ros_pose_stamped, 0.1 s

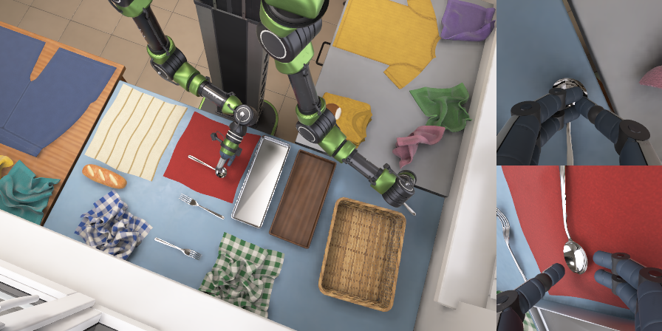R 342 121 44, 46 -8 -88, -87 16 -47, 31, tips 0 -25 145, 12 24 146, -12 24 146. L 173 761 37, -13 7 -99, -85 51 15, 0, tips 0 4 145, 12 -5 146, -12 -5 146. Base. Camera 583 305 1268, -22 -8 -97, -36 93 1
right_pose: {position: {x: 0.3418, y: 0.1214, z: 0.0441}, orientation: {x: -0.623, y: 0.744, z: -0.184, w: 0.155}}
right_gripper: {position: 0.0314}
right_thumb: {thumb_x: 0.0000, thumb_y: -0.0247, thumb_z: 0.1452}
right_index: {index_x: 0.0115, index_y: 0.0237, index_z: 0.1463}
right_middle: {middle_x: -0.0115, middle_y: 0.0239, middle_z: 0.1462}
left_pose: {position: {x: 0.1733, y: 0.7609, z: 0.0370}, orientation: {x: 0.493, y: -0.867, z: -0.065, w: 0.039}}
left_gripper: {position: 0.0000}
left_thumb: {thumb_x: 0.0000, thumb_y: 0.0041, thumb_z: 0.1446}
left_index: {index_x: 0.0115, index_y: -0.0049, index_z: 0.1464}
left_middle: {middle_x: -0.0115, middle_y: -0.0053, middle_z: 0.1462}
base: {forward: 0.0000, left: 0.0000, turn_left: 0.000}

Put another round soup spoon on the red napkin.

right_pose: {position: {x: 0.3443, y: 0.1208, z: 0.0625}, orientation: {x: -0.622, y: 0.745, z: -0.185, w: 0.155}}
right_gripper: {position: 0.0310}
right_thumb: {thumb_x: 0.0000, thumb_y: -0.0242, thumb_z: 0.1451}
right_index: {index_x: 0.0115, index_y: 0.0231, index_z: 0.1463}
right_middle: {middle_x: -0.0115, middle_y: 0.0233, middle_z: 0.1462}
left_thumb: {thumb_x: 0.0000, thumb_y: 0.0021, thumb_z: 0.1438}
left_index: {index_x: 0.0115, index_y: -0.0032, index_z: 0.1458}
left_middle: {middle_x: -0.0115, middle_y: -0.0034, middle_z: 0.1454}
base: {forward: 0.0001, left: 0.0000, turn_left: 0.000}
